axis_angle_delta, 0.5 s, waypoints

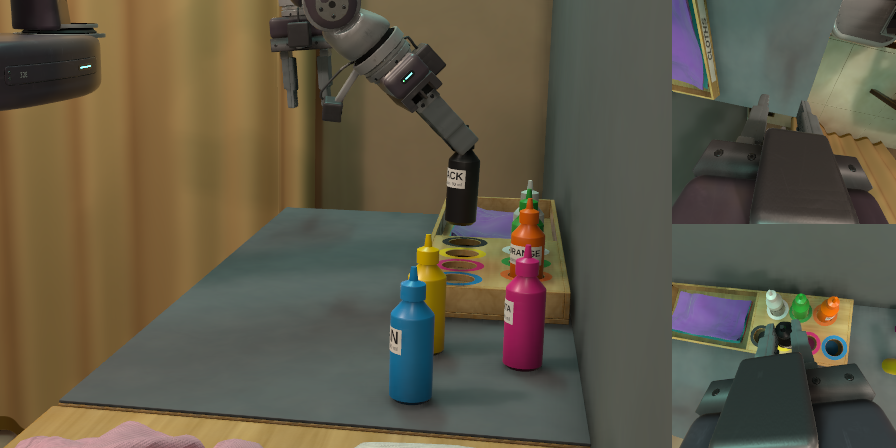R 655 6 184, 67 22 -71, 31 -95 -1, 21. L 410 296 200, 8 0 -100, -100 -1 -8, 40. Base. Camera 724 -1203 337, -17 96 -21, 98 18 1

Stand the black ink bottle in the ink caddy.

right position: -0.2 7.4 -2.9; rotation: 0.03 0.01 1.00 6.4; gripper: 1.6
left position: 0.0 0.0 0.0
base: 0.0 0.0 0.0
